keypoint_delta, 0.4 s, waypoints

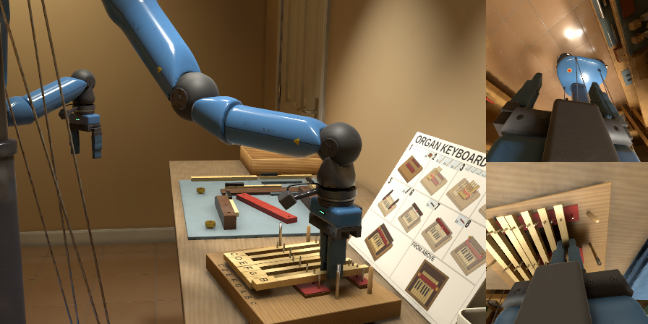R 164 384 885, 0 100 0, 37 0 -93, 11. L -491 344 1670, 0 100 0, 82 0 -58, 94. Base. Camera 1300, 0 21 98, 100 -2 0

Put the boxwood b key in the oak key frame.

R500509500504499490496499510 L500500500 B500500500
